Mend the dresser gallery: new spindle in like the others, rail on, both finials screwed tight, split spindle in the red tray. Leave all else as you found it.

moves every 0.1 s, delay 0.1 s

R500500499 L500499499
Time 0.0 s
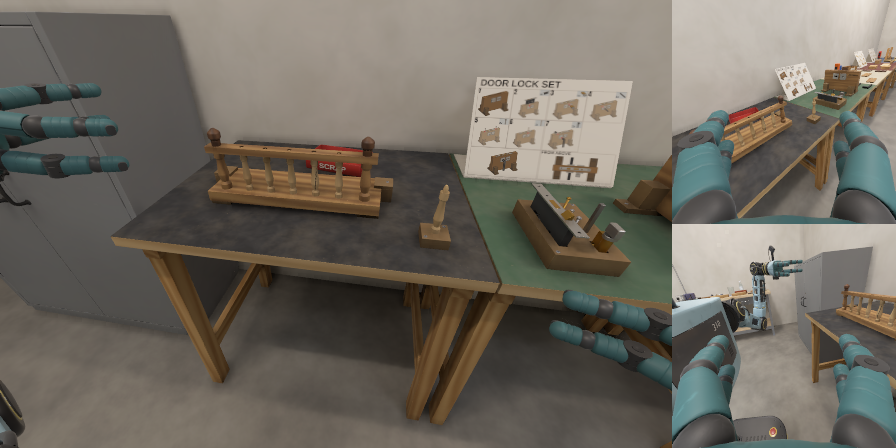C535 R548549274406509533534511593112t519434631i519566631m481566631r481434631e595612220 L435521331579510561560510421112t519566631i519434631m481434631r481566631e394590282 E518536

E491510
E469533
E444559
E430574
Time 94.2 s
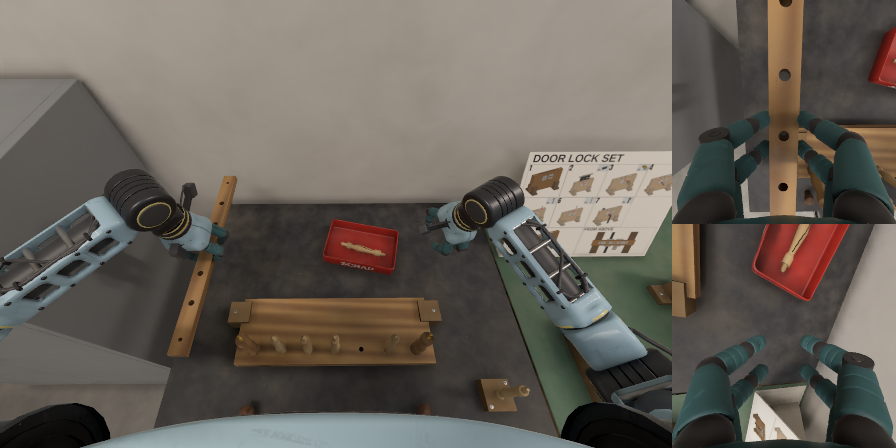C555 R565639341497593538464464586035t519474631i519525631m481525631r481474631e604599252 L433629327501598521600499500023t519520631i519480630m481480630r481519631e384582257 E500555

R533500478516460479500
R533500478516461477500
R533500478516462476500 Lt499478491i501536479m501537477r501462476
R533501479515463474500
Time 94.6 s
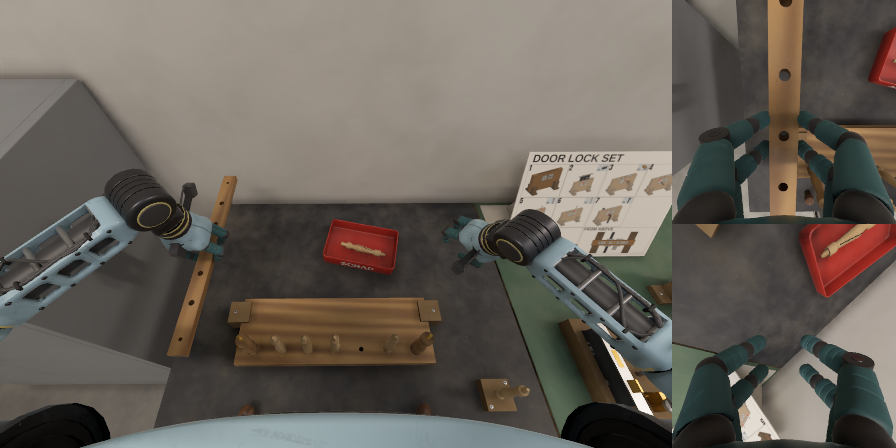C555 R577639335499584554421466551035t519474631i519525631m481525631r481474631e618584240 L433629327501598521600499500023t519520631i519480630m481480630r481519631e383582257 E500555

R532500479515465473500
R529500480514468473500
R523500482512471475500e515447497
R517501484510475479500e506471491
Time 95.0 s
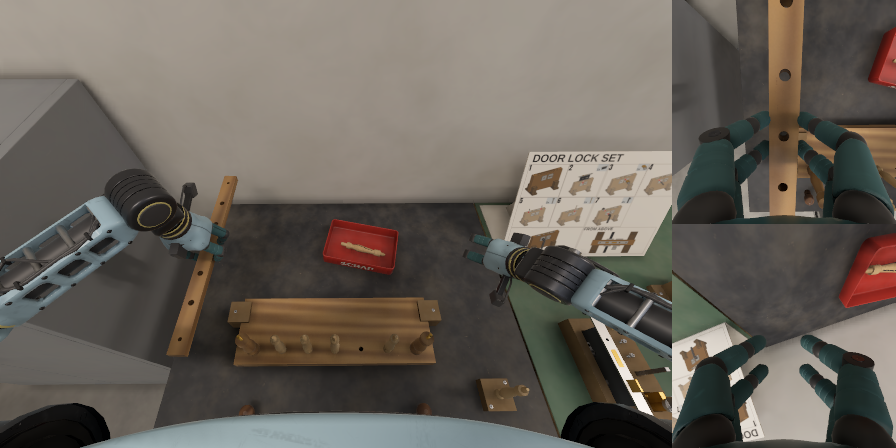C555 R587639329501574567402487515035t519474631i519525631m481525631r481474631e626564236 L433629327501598521600499500023t518520631i519480630m481480630r481519631e383582257 E500555

R511501489506483486500e502488488
hold
hold
hold
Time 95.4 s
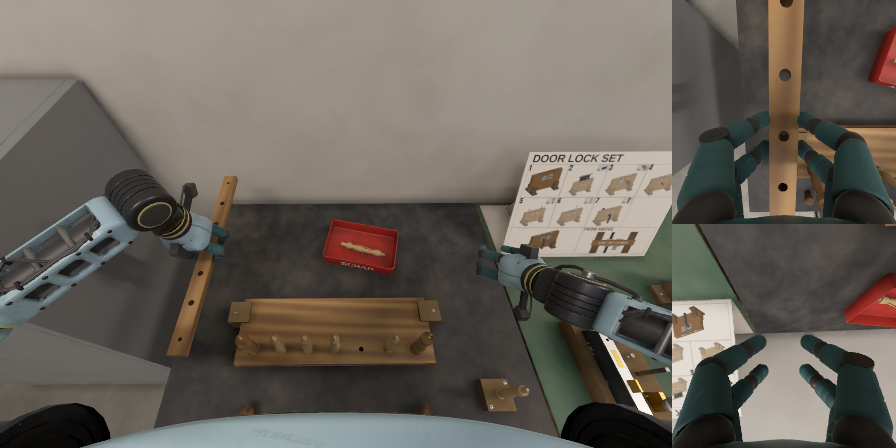C555 R590639327499571571400499500035t519474631i519525631m481525631r481474631e626561233 L433629327501598521600499500023t518520631i519480630m481480630r481519631e383582257 E500555

hold
R500500498
B499500500
B492500500
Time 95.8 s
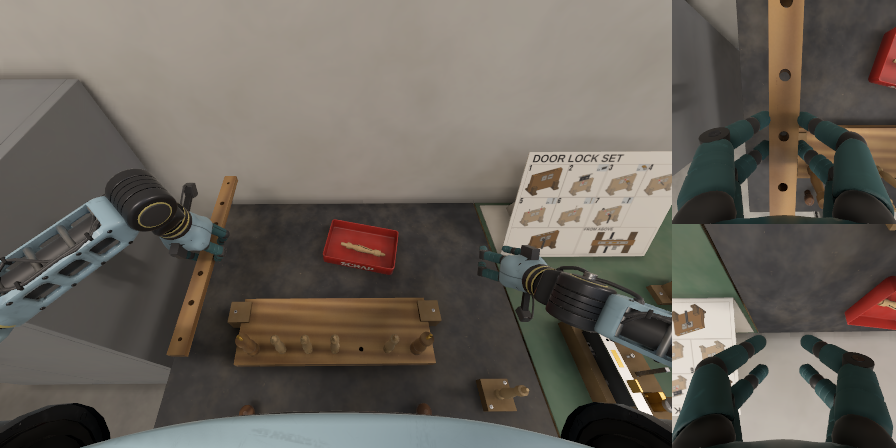C555 R590640327499571571400499500035t519474631i519525631m481525631r481474631e626561233 L433629327501598521600499500023t518520631i519480630m481480630r481519631e384582257 E500555

R500499498 B480501500
B467501500
B456501500
B447502500
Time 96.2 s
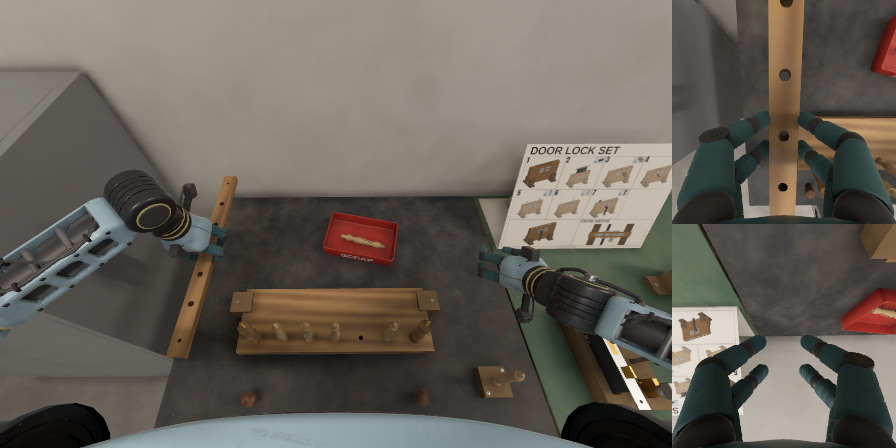C555 R590640325500571570400499500035t519474631i519525631m481525631r481474631e626561230 L433629326501598520600499499023t518520631i519480630m481480630r481519631e383581255 E500555

B440502500
B435502500
B434502500
B435502500
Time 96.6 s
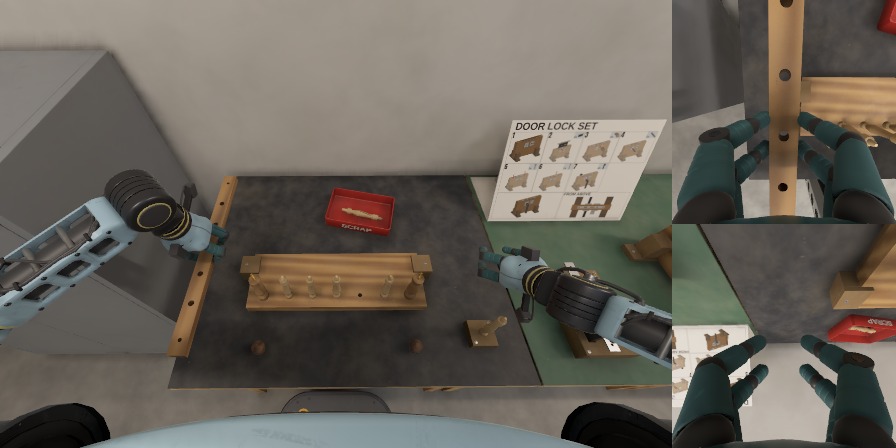C555 R590640327500571571400499500035t519474631i519525631m481525631r481474631e626561236 L433629327501598521600499500023t518520631i519480630m481480630r481519631e383582261 E500555

B439502500
B445502500
B454501500
B464501500
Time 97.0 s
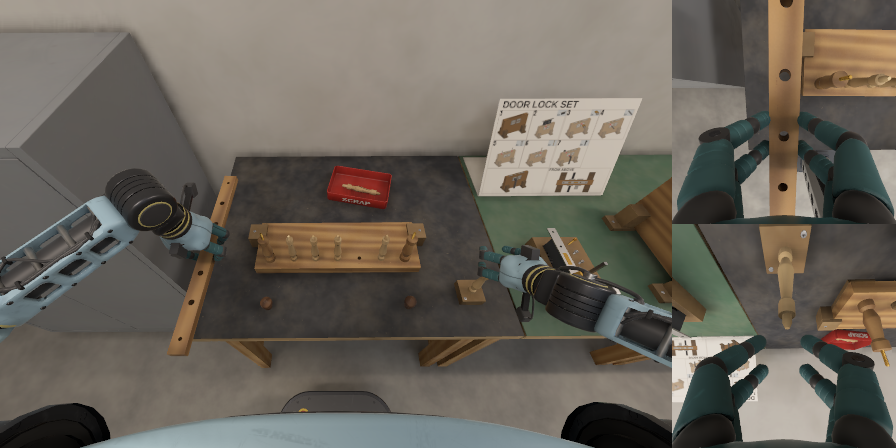C555 R590639327500571571400499500035t519474631i519525631m481525631r481474631e626561234 L433629328501598521600499500023t518520631i519480630m481480630r481519631e384582259 E500555

B476501500
B488500500
hold
hold
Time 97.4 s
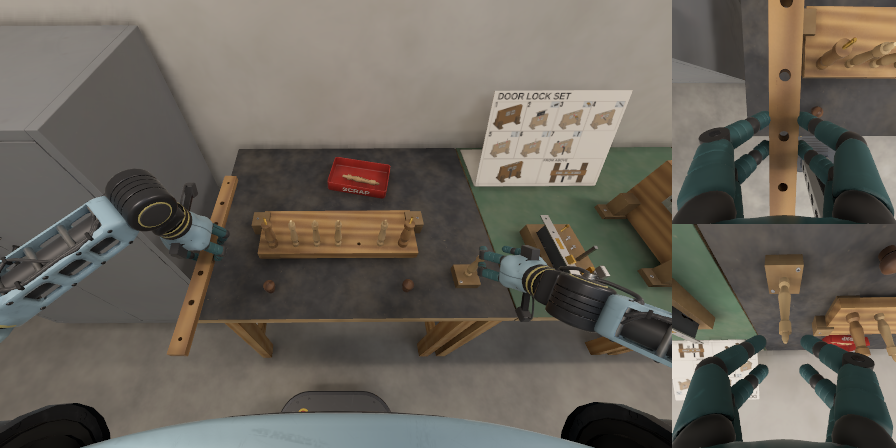C555 R590639327500571571400499500035t519474631i519525631m481525631r481474631e626561234 L433629328501598521600499500023t518520631i519480630m481480630r481519631e384582259 E500555

hold
hold
hold
hold
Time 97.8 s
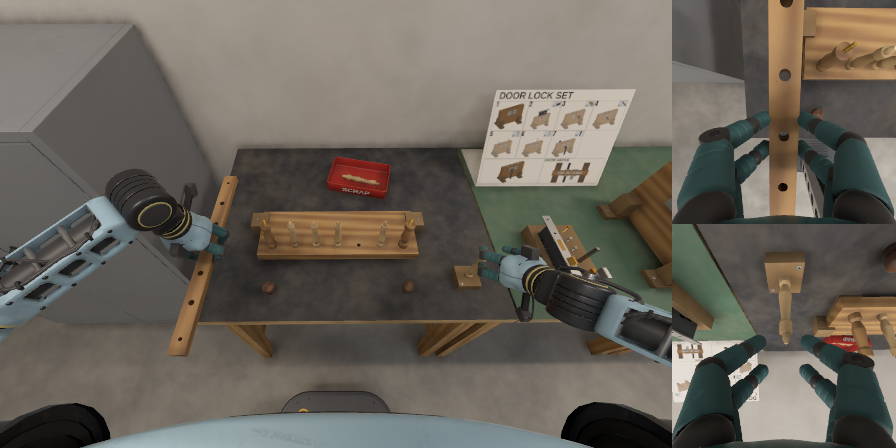C555 R590640327500571571400499500035t519474631i519525631m481525631r481474631e626561233 L433629327501598521600499499023t518520631i519480630m481480630r481519631e383582257 E500555

hold
hold
hold
hold
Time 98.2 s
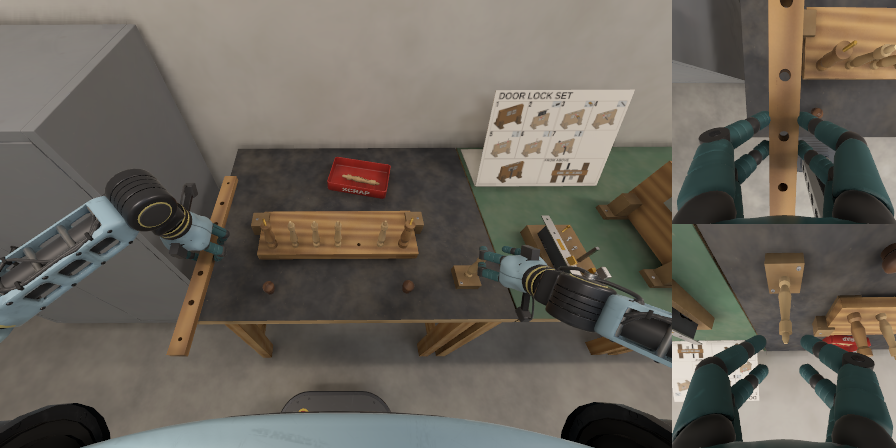C555 R590640327500571571400499500035t519474631i519525631m481525631r481474631e626561232 L433629327501598520600499500023t518520631i519480630m481480630r481519631e383582257 E500555

hold
R500515500e497514502
R499531502e491533499
R498546504e484551494
